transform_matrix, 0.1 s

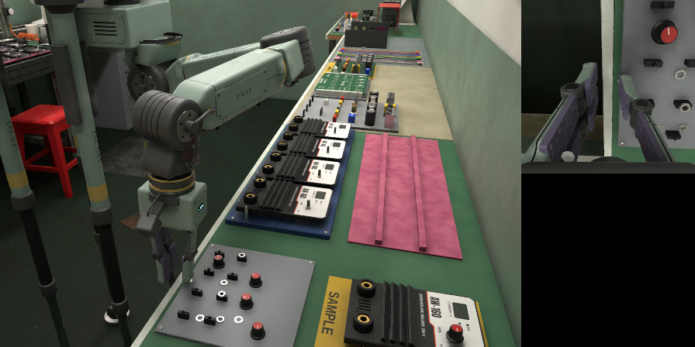R 467 -444 828, -4 0 -100, 100 -1 -4, 21. Base. Camera 735 -927 1264, -24 86 -45, 96 26 0
matrix: 0.014 0.999 -0.042 0.467 1.000 -0.014 0.000 -0.444 -0.001 -0.042 -0.999 0.828; gripper: 0.021
base: 0.000 0.000 0.000

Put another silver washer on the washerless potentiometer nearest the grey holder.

matrix: 0.014 0.996 0.085 0.475 1.000 -0.014 -0.003 -0.439 -0.001 0.085 -0.996 0.832; gripper: 0.013
